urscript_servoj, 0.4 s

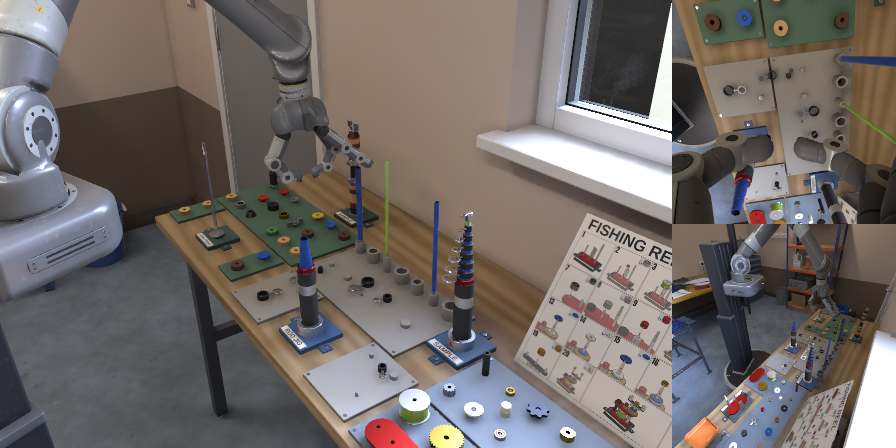R joints -28 41 -41 106 23 49 -16, 604 -47 259, 6 -4 -100, 87 -49 7, 18, tips 0 -22 157, 30 122 159, 0 19 160, -30 125 157. Torso joints 894. Base. Camera -266 -850 763, 68 57 -46, 63 -78 -4
servoj([-0.4812, 0.7161, -0.7069, 1.8570, 0.4030, 0.8615, -0.2707])
rq_move(224)
set_thumb([0.000, -0.022, 0.157])
set_index([0.030, 0.122, 0.159])
set_middle([0.000, 0.019, 0.160])
set_ring([-0.030, 0.125, 0.157])
set_torso([0.894])
set_base([0.000, 0.000, 0.0000])

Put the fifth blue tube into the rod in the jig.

servoj([-0.3577, 0.9266, -0.6715, 1.4080, 0.3156, 1.1125, -0.2295])
set_index([0.030, 0.126, 0.156])
set_middle([0.000, 0.020, 0.160])
set_base([0.000, 0.000, -0.0004])
